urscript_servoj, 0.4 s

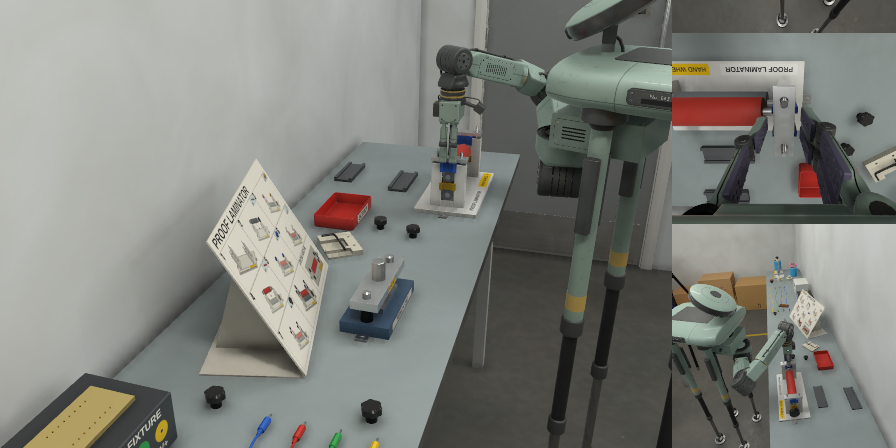R joints 65 107 -54 126 127 -106 52, 525 20 162, 0 0 -100, -34 94 0, 42. Torso joints 562. Base. Camera -362 1529 735, 59 -69 -41, -77 -64 -3
servoj([1.1363, 1.8693, -0.9369, 2.2013, 2.2079, -1.8586, 0.9117])
rq_move(167)
set_torso([0.562])
set_base([0.000, 0.000, 0.0000])

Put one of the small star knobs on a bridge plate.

servoj([1.0865, 1.9175, -0.8060, 2.2418, 2.1662, -1.8032, 0.8875])
rq_move(152)
set_base([0.000, 0.000, -0.0001])
